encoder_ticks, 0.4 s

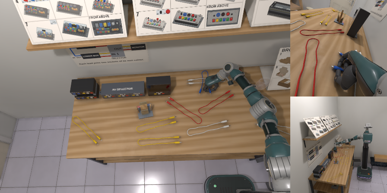R joints -26 61 53 36 95 -83 -69, 199 -714 -1, 1 27 -96, 100 -3 0, 0, tips 17 35 106, 21 55 108, 6 43 64, -10 41 57, -22 41 52. Torso joints 735. Base. Camera 534 -114 1276, 8 -42 -91, -100 2 -10
1756,2737,2654,2461,3133,1106,1260,0,17,35,106,21,55,108,6,43,64,-10,41,57,-22,41,52,735,0,0,2048

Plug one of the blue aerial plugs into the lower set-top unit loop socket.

1641,2700,2783,2629,3136,1080,1427,0,18,41,103,20,50,105,6,44,63,-10,43,55,-22,42,51,735,0,0,2048
